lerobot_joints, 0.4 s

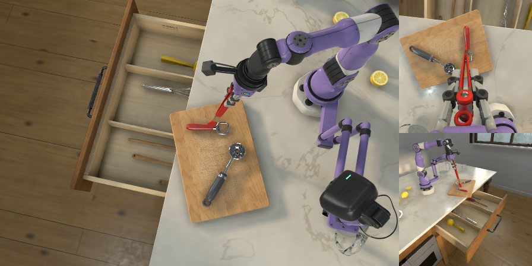R joints -34 0 88 9 75 -164, 286 171 432, 26 13 -96, 18 -98 -8, 13. Camera 296 452 1161, 6 -24 -97, -98 -21 -1
{"j1.pos": -33.6, "j2.pos": 0.3, "j3.pos": 87.9, "j4.pos": 8.5, "j5.pos": 75.3, "j6.pos": -164.4, "grip.pos": 16}

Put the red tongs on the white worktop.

{"j1.pos": -34.7, "j2.pos": -0.1, "j3.pos": 86.6, "j4.pos": 13.6, "j5.pos": 75.0, "j6.pos": -165.7, "grip.pos": 8}
